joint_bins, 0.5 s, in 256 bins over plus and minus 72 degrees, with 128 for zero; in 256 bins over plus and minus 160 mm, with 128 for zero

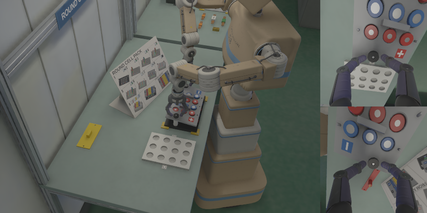R joints 106 -7 -134 104 -42 5 -158, 314 -84 100, 0 0 -100, 100 -9 0, 35, tips 0 -26 146, 0 26 147. L joints 88 11 -108 79 -71 1 149, 413 145 100, 0 0 -100, -98 18 0, 35, tips 0 26 146, 0 -26 147. Torso joints 597. Base. Camera 685 1331 1369, -11 -70 -71, -99 15 0

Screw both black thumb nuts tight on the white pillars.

127 128 128 128 128 127 129 24 128 132 127 128 123 127 127 128 128 128 129 127 127 48 128 124 128 128 129 128 128 128 128 128
